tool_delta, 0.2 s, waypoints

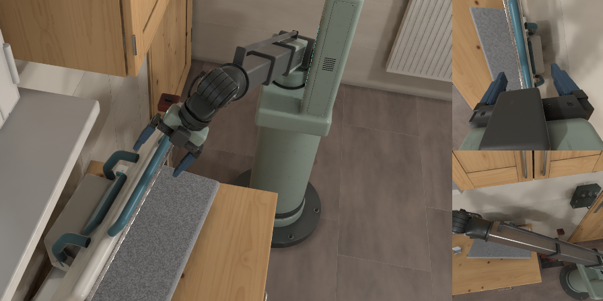R -87 927 793, -55 82 -15, -83 -50 26, 94. Camera 2282, 5 75 66, 100 -7 0

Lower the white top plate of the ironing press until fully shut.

R500493556500500500450
